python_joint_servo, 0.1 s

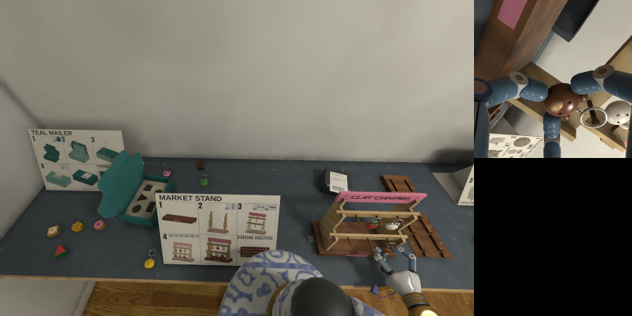R joints 122 78 29 108 60 49 -172, 279 -369 842, 97 1 -23, 23 4 97, 30, tips 0 -14 132, 24 13 132, -24 13 131. Torso joints 586. Base. Head 2 48. Camera 19 154 1609, 67 2 -74, 4 -100 0
arm.servo_j([2.124, 1.365, 0.512, 1.882, 1.051, 0.863, -2.997])
arm.gripper.move(0.030)
arm.move_thumb(0.000, -0.014, 0.132)
arm.move_index(0.024, 0.013, 0.132)
arm.move_middle(-0.024, 0.013, 0.131)
torso.move(0.586)
base.move(0.000, 0.000, 0.000)
head.move(0.035, 0.839)

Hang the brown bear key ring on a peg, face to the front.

arm.servo_j([2.124, 1.386, 0.520, 1.873, 1.047, 0.847, -3.001])
arm.gripper.move(0.016)
arm.move_thumb(0.000, -0.013, 0.131)
arm.move_index(0.020, 0.012, 0.130)
arm.move_middle(-0.020, 0.012, 0.131)
torso.move(0.588)
